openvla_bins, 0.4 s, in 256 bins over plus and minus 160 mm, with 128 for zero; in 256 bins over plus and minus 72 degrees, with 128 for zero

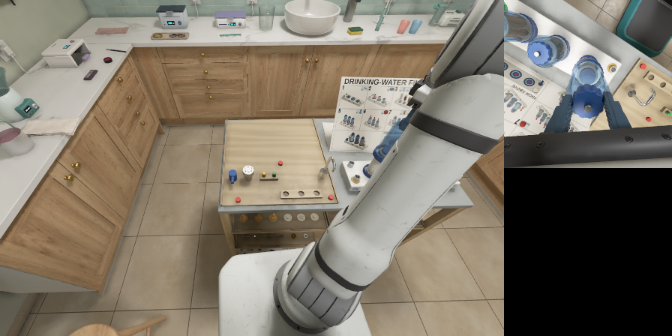R 461 -132 623, 0 61 80, -80 48 -36, 42. Base. Camera 702, 0 -61 -80

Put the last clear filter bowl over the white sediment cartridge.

128 156 165 128 128 128 74 128 128 128
